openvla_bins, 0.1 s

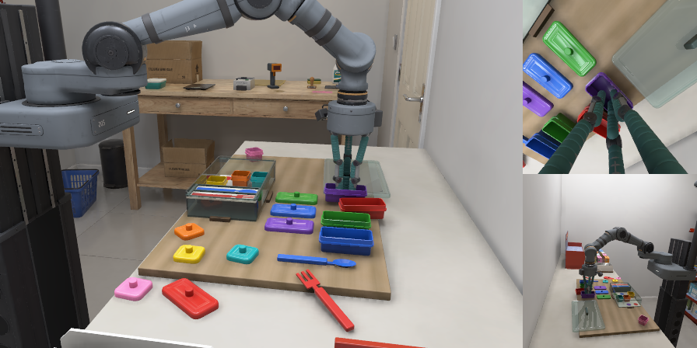R 193 35 996, 0 95 33, 18 -32 93, 18. Base. Camera 409, 0 -95 -33

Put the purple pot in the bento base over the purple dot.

121 115 128 128 128 128 35 128 128 128
